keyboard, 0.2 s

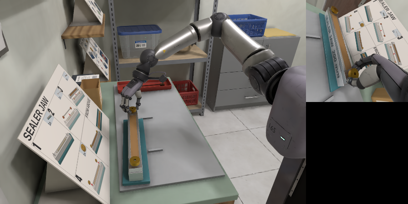R -84 453 723, 1 100 0, -77 0 -63, 25, tips 13 19 105, 20 56 105, 5 58 105, -8 35 49. Base. Camera 544, -1 51 86, 100 1 0

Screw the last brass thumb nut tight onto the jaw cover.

> w1 q21 z9 thumb 0 -4 0 index 0 4 0 middle 0 4 0 ring 0 -1 1
